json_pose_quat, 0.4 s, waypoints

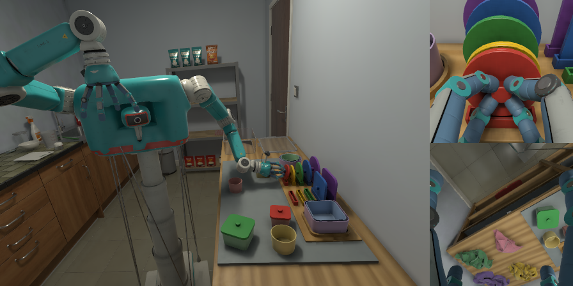R 355 0 1386, 0 0 -100, 0 100 0, 126, tips 0 -73 123, 72 0 123, 0 72 123, -72 0 123. L 44 676 925, 18 96 -24, 73 3 68, 12, tips 0 13 122, 12 0 122, 0 -13 122, -14 0 122. Base. Camera 1001 215 1485, -93 11 -34, 15 99 -9
{"right": {"position": [0.355, 0.000, 1.386], "rotation": [0.001, 0.000, -1.000, 0.000], "gripper": 0.126, "thumb": [0.000, -0.073, 0.123], "index": [0.072, 0.000, 0.123], "middle": [0.000, 0.072, 0.123], "ring": [-0.072, 0.000, 0.123]}, "left": {"position": [0.044, 0.676, 0.925], "rotation": [0.186, -0.369, -0.695, -0.589], "gripper": 0.012, "thumb": [0.000, 0.013, 0.122], "index": [0.012, 0.000, 0.122], "middle": [0.000, -0.013, 0.122], "ring": [-0.014, 0.000, 0.122]}, "base": [0.000, 0.000, 0.000]}

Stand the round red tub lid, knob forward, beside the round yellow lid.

{"left": {"position": [0.044, 0.678, 0.920], "rotation": [0.186, -0.368, -0.694, -0.591], "gripper": 0.000, "thumb": [0.000, -0.011, 0.104], "index": [-0.023, -0.002, 0.092], "middle": [0.001, 0.024, 0.090], "ring": [0.021, -0.002, 0.092]}}
